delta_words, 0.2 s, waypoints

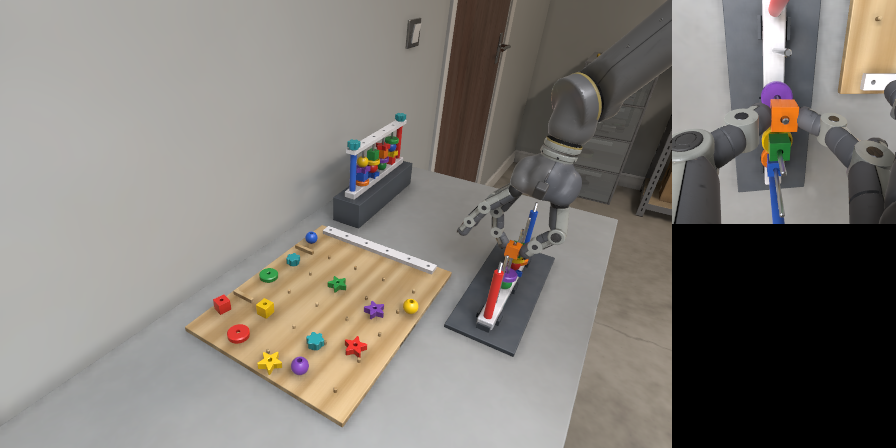R 349 459 689, -20 98 -5, -81 -14 57, 19, tips 0 -22 176, 30 94 176, 0 20 178, -30 94 176. Base. Camera 595, 0 52 85, 100 -1 0

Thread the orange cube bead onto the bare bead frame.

R down 25 tipaway 0 close 15t500510496i500500500m500486495r500500500
